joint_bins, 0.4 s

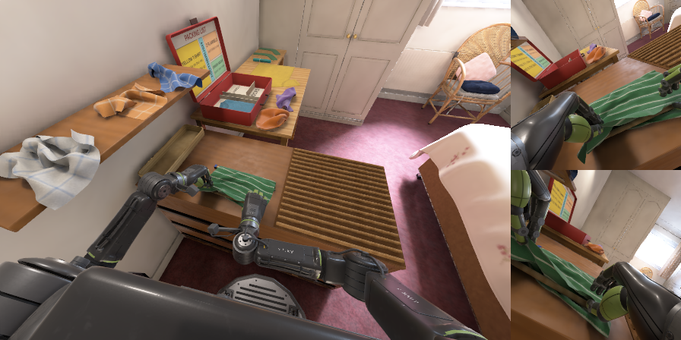R joints 33 4 -91 94 -39 -87 99, 420 106 725, 57 13 -81, 82 -8 57, 16, tips 15 31 124, 21 62 125, 4 63 125, -12 63 122, -27 65 109. L joints -8 37 2 120 40 -57 13, 437 274 764, 19 -22 -96, -97 10 -22, 0, tips 14 -41 125, 22 -51 126, 4 -50 125, -13 -47 122, -27 -49 109. Torso joints 349. Base. Head 12 50. Camera 96 18 1314, 63 13 -77, 21 -98 0

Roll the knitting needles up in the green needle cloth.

132 128 136 133 152 129 120 43 128 128 128 128 127 128 128 128 128 128 125 128 128 125 128 128 128 128 128 128 128 128 0 128 128 128 128 128 128 128 128 128 128 128 128 128 128 128 128 128 128 128 128 128
